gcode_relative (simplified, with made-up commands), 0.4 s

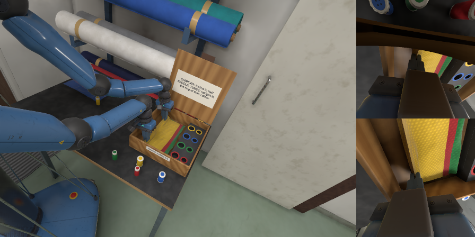R 511 165 45, 15 -12 -98, 78 -59 19, 2. L 631 324 45, 16 -12 -98, 78 -59 20, 2. Base. Camera 401 -406 753, 30 68 -67, 95 -20 22

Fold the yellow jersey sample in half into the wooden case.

T1 G91 G1 X-2.8 Y2.0 Z-0.6 A1.2 B1.3 C0.0 S0.0
T2 G91 G1 X-2.8 Y2.6 Z-0.8 A1.3 B1.5 C0.0 S0.0
